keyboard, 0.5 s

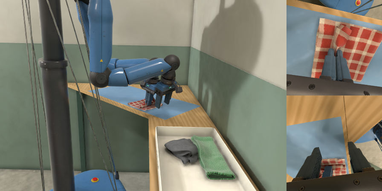R 102 368 1131, -13 95 29, -73 11 -68, 57. L 37 413 1276, -13 98 14, -69 -19 69, 5. Base. Camera 1241, 1 28 96, 100 -2 0

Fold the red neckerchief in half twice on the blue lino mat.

L> z40
